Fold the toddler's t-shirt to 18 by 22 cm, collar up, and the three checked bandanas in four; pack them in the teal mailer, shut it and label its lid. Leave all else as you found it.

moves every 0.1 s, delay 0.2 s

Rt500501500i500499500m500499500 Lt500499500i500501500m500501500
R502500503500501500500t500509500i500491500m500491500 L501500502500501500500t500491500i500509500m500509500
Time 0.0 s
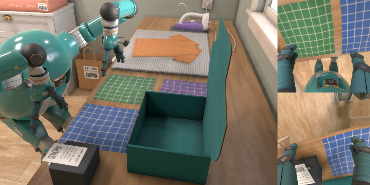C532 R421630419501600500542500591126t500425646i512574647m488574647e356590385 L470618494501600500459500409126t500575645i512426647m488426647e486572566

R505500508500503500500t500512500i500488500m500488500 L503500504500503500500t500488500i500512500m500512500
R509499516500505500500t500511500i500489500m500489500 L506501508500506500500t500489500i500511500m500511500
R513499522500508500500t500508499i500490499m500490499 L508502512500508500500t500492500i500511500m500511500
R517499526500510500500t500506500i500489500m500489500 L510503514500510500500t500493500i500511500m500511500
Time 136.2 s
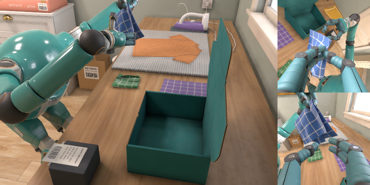C532 R487570467534524591594500465023t500479645i512520646m488520647e410600394 L487555499495566425427446457000t500505644i512497646m488496647e481572593

R509499519
R508503520
R506505517
R503505513
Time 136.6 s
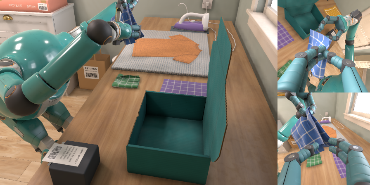C532 R491569475534524591594500465023t500479645i512520646m488520647e415599399 L487555499495566425427446457000t500505644i512497646m488496647e481572593

R501503506
hold
R500500500
hold
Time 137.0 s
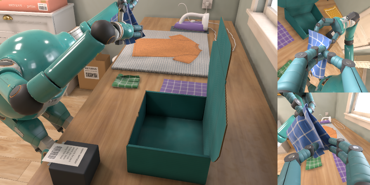C532 R492570479534524591594500465023t500479645i512520646m488520647e416599399 L487555499495566425427446457000t500505644i512497646m488496647e481572593

hold
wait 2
Rt500503500i500497500m500496500
Rt500504500i500496500m500495500
Rt500504500i500496500m500494500
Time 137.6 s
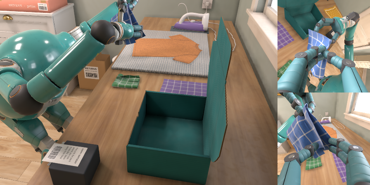C532 R492570479534524591594500465023t500479645i512520646m488520647e416599399 L487555499495566425427446457000t500505644i512497646m488496647e481572593

Rt500504500i500496500m500494499
Rt500504500i500496500m500494499
Rt500504500i500496500m500495500
Rt500504500i500496500m500496500
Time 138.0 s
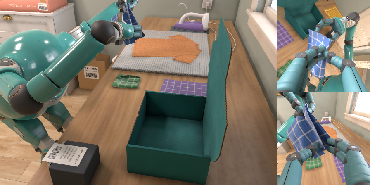C532 R492570479534524591594500465012t500484645i512515646m488513646e416599399 L487555499495566425427446457000t500505644i512497646m488496647e481572593

Rt500504500i500496500m500496500
Rt500504500i500496500m500495500
Rt500504500i500496500
Rt500504500i500495500m500495500
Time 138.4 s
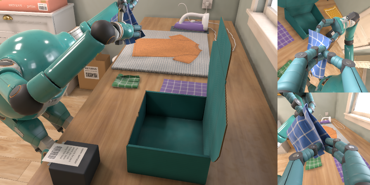C532 R492570479534524591594500465003t500489645i512510646m488508646e416599399 L487555499495566425427446457000t500505644i512497646m488496647e481572593

Rt500504500i500495500m500495500
Rt500505500i500495500m500494500
Rt500506500i500494500
Rt500503499i500496500m500497499
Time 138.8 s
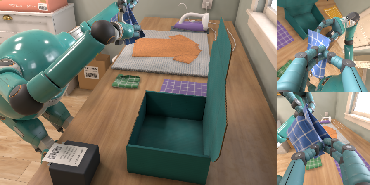C532 R492570479534524591594500465000t500492646i512506647m488504647e416599399 L487555499495566425427446457000t500505644i512497646m488496647e481572593

Rt500514493i500490495m500488494
Rt500525485i500480489m500479488
Rt500533478i500474484m500473484
hold
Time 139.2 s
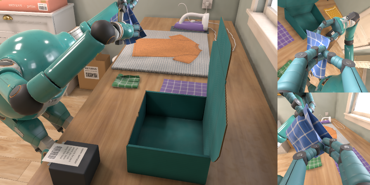C532 R492570479534524591594500465000t500494646i512504647m488502647e416599399 L487555499495566425427446457000t500505644i512497646m488496647e481572593

Rt500526482i500477486m500484490
hold
hold
hold
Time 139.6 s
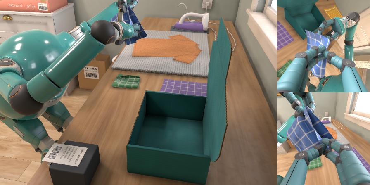C532 R492570479534524591594500465000t500500643i512502646m488492642e416599399 L487555499495566425427446457000t500505644i512497646m488496647e481572593

hold
hold
hold
hold
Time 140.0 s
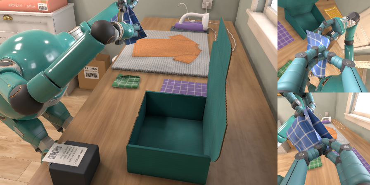C532 R492570479534524591594500465000t500500643i512502646m488492642e416599399 L487555499495566425427446457000t500505644i512497646m488496647e481572593

hold
L501496505t500476484i500519488m500523486
L502494510t500490493i500505495m500508494
R500500500499500500500 L503495517499503498500t500510500i500487500m500490499
R500500500497500501500 L504499524498505496500t500519502i500480501m500482500
R499499500496500502500 L505503530498507494500t500522502i500481501m500481500
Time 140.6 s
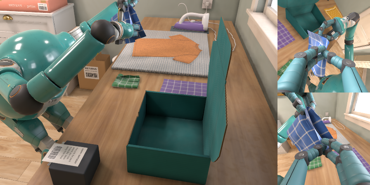C532 R492570479534525591594499465000t500500643i512502646m488492642e417599400 L488554502495566425426447458000t500505643i512494645m488493646e481572594

R497497502496500502500 L506507532499508494500t500513502i500489501m500488501
R497496503496500502500 L505510532499508494500
R497496503496500501500 L504511530498508494500
R497496503496500501500 L504512527497507493500t500499500
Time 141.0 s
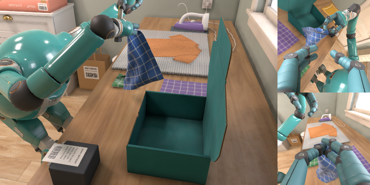C532 R491569480534531589594500465000t500501643i512502646m488492642e417595401 L490557516492565424418453468031t500525646i512477647m488477647e479578604

R498495503495500502500 L503514524497506493500
R498495503495500502500 L502518522496505493500
R498495504495500502500t500524483 L502522522495504492500
R499495504495500502500 L501525521494504492500
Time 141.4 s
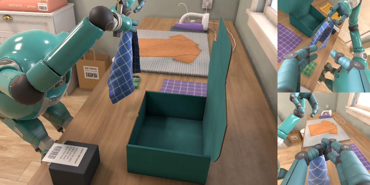C532 R490567481533538587594499465000t500501643i512502646m488492642e418591403 L492563527492561421411461479030t500524646i512477647m488477647e474584616

R499494504495500502500 L501528520494504492500
R499494505495500502500 L501530518494503492500
R498494505495500502500 L501531516494504492500
R498495504495500502500 L501532513494504492500e466505522
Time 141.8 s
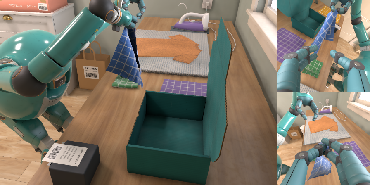C532 R490565483532545583594500465000t500501643i512502646m488492642e419586406 L493575535495555416405470487030t500524646i512477647m488477647e460589631

R499495504495501502500 L501532509494503492500
R500496504495500502500 L500531505494502492500
R499496504495500502500 L500531502494500492500
R499496504495500502500 L500531501493498493500
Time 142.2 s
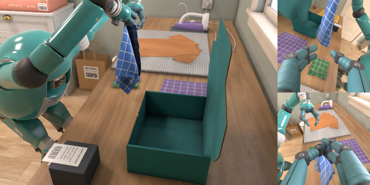C532 R489563484530552580594500465000t500501643i512502646m488492642e421581410 L493588540497547412402481493030t500524646i512477647m488477647e446591640

R499496504495500502500 L499531500493496493500
R500496503495500502500 L499531499492495493500
R500496503496500501500e501488509 L499532498492495492500
R500497503496500501500 L499531497493496493500
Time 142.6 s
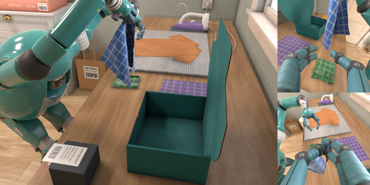C532 R489562486529559576594500465000t500501643i512502646m488492642e422577415 L493602540506537407401491490030t500524646i512477647m488477647e435594644

R499498503496500501500 L499528496494496494500
R500498503497500501500 L499522496495497495500
R500499502498500501500 L499516497496498496500
L499508498
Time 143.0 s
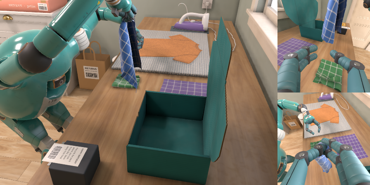C532 R488561487528563572594499465000t500502643i512502646m488492642e422573418 L492614538515526405401499485030t500524646i512477647m488477647e430598646

hold
hold
hold
hold
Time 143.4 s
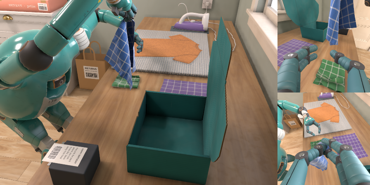C532 R488561487527564572594500465000t500502643i512503646m488492642e422573418 L492616537516524404401500484030t500524646i512477647m488477647e430600647

hold
hold
hold
hold
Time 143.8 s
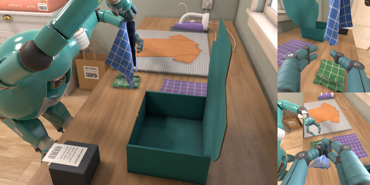C532 R488561487527564572594500465000t500502643i512503646m488492642e422573418 L492616538516525404401500484030t500524646i512477647m488477647e430600646

hold
hold
hold
hold
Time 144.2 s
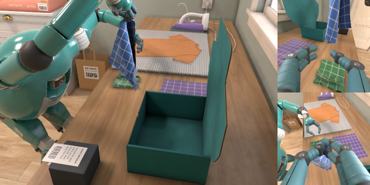C532 R488561487527564572594500465000t500502643i512503646m488492642e422573418 L492616538516525404401500484030t500524646i512477647m488477647e430600646

hold
hold
hold
hold
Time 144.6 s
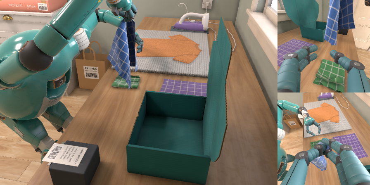C532 R488561487527564572594500465000t500502643i512503646m488492642e422573418 L492616538516525404401500484030t500524646i512477647m488477647e430600646

hold
hold
hold
hold
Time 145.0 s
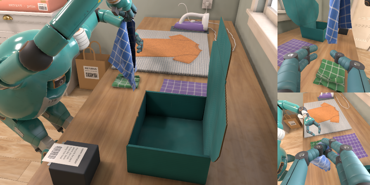C532 R488561487527564572594500465000t500502643i512503646m488492642e422573418 L492616538516525404401500484030t500524646i512477647m488477647e430600646

hold
hold
hold
hold
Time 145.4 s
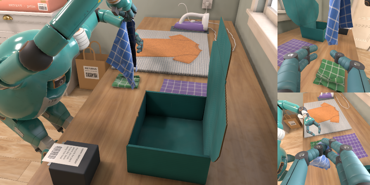C532 R488561487527564572594500465000t500502643i512503646m488492642e422573418 L492616538516525404401500484030t500524646i512477647m488477647e430600646

hold
hold
hold
hold
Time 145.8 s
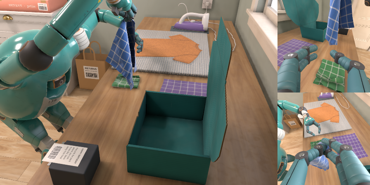C532 R488561487527564572594500465000t500502643i512503646m488492642e422573418 L492616538516525404401500484030t500524646i512477647m488477647e430600646

hold
hold
hold
hold
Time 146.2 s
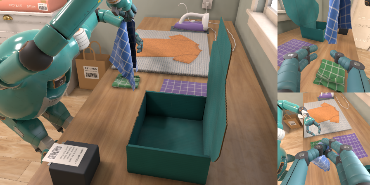C532 R488561487527564572594500465000t500502643i512503646m488492642e422573418 L492616538516525404401500484030t500524646i512477647m488477647e430600646

hold
hold
hold
hold
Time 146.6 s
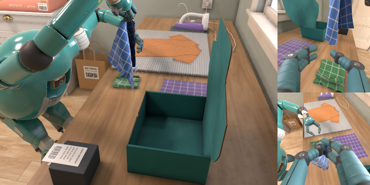C532 R488561487527564572594500465000t500502643i512503646m488492642e422573418 L492616538516525404401500484030t500524646i512477647m488477647e430600646

hold
hold
hold
hold
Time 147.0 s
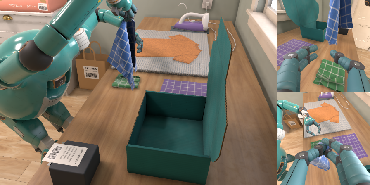C532 R488561487527564572594500465000t500502643i512503646m488492642e422573418 L492616538516525404401500484030t500524646i512477647m488477647e430600646

hold
hold
hold
hold
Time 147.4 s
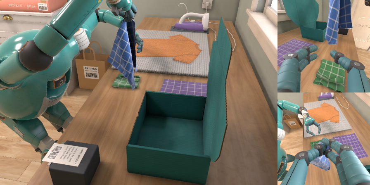C532 R488561487527564572594500465000t500502643i512503646m488492642e422573418 L492616538516525404401500484030t500524646i512477647m488477647e430600646

hold
hold
hold
hold
